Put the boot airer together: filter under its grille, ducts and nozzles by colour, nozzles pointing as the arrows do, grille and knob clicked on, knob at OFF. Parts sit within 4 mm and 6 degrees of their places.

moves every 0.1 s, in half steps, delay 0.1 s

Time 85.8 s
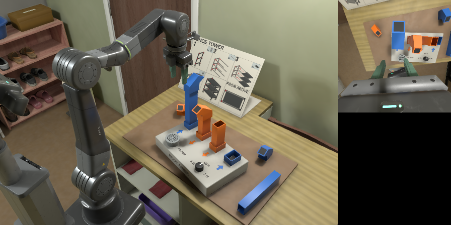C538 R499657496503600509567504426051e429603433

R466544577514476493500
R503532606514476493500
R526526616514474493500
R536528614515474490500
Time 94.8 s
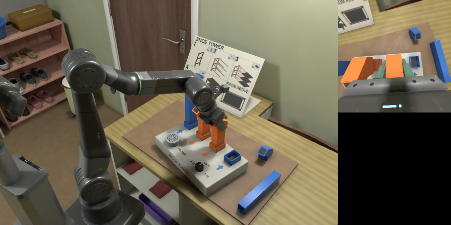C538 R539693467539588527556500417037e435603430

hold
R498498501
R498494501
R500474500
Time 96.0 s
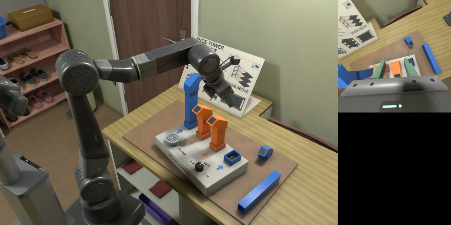C538 R545661467540587528537512408051e432603428

R558546458542570517495
R539552443545572518500
R524546430545574520500
R513540427548572521500
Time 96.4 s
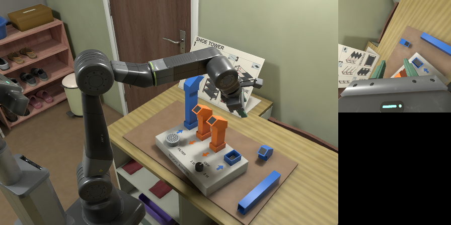C538 R559668458544584532482544412051e441604429

R509540427549572523500
R508544429550572525500
R506548435551570526500
R508554440552568528500
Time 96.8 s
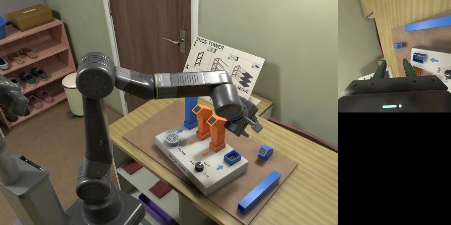C538 R562678442549579537434562457046e444605425

R513560445552566528500
R513568449553564530500
R515572453553562530500
R516578456550560529500
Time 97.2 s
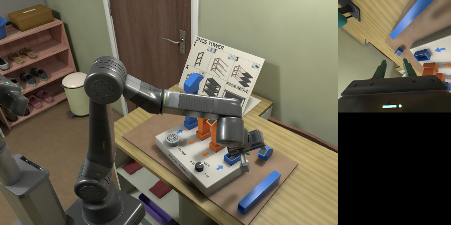C538 R565691429552574542415548521046e452607421

R516584461547556528500
R515584466542546526500
R512576474534536519500
R506560486521524512500
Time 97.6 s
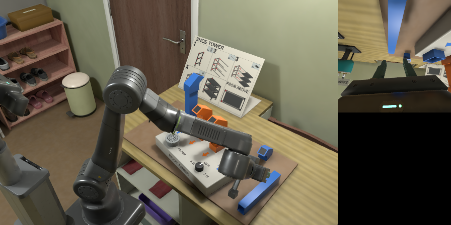C538 R569710420555570546427513567046e465612416

R501544493511514508500
R499528498
R500516500
hold
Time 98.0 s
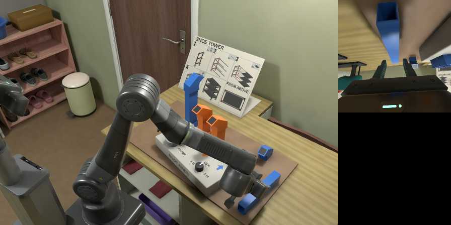C538 R570720417556569547436500577046e472616413

R498500501
R498498501502500499500
hold
hold
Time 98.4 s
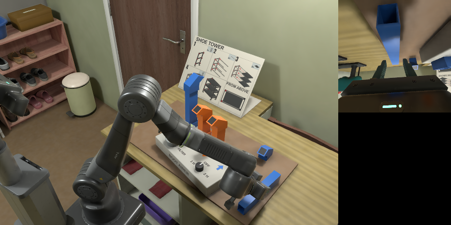C538 R571721417556568547435500576046e473616412

hold
R498518501
R497536499498500501500
R499540498
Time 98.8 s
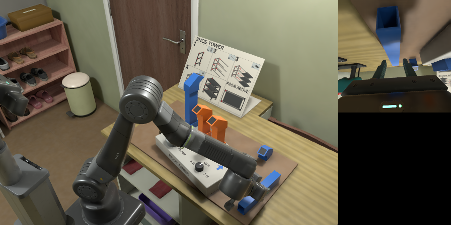C538 R571724417556568547435500576046e474617412

R498530501
R498518501
R498508501499500498460
R498500501499500498460
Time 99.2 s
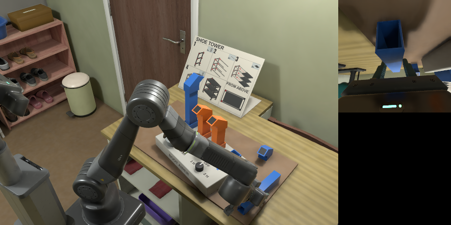C538 R571730417556569547435500576046e478619411

R498498501500500500460
R498498501500500500468
R498494501
R496476502
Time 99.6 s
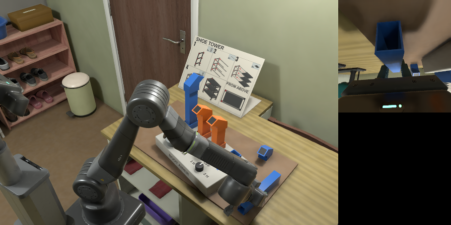C538 R571730417556569547435501576030e478620411

R495454504496494495500
R492438511481478485500
R489428514464460473500
R488426517454448465500
